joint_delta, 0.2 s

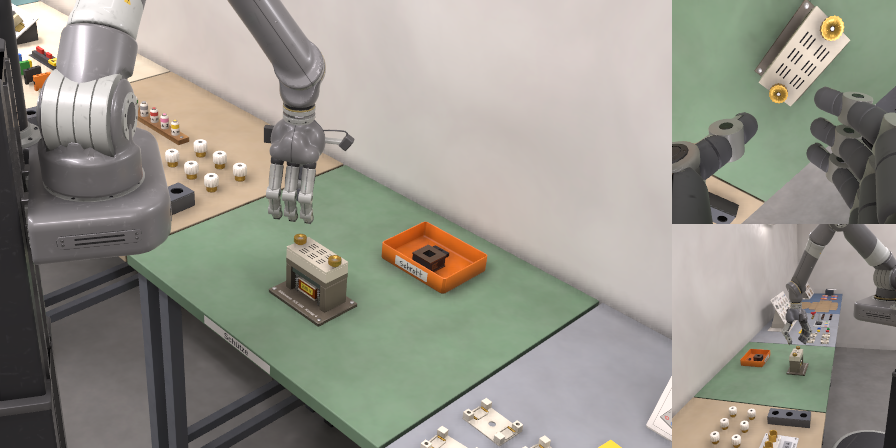R joints -69 43 -41 122 43 40 96, 430 249 203, 0 0 -100, -44 -90 0, 49, tips 0 -37 176, 30 35 178, 0 36 178, -30 35 178. Torso joints 964. Base. Camera 62 -1297 1123, 24 82 -52, 97 -25 4

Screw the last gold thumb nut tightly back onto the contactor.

R505426515537412482363510t500495500i500505500m500505500r500505500
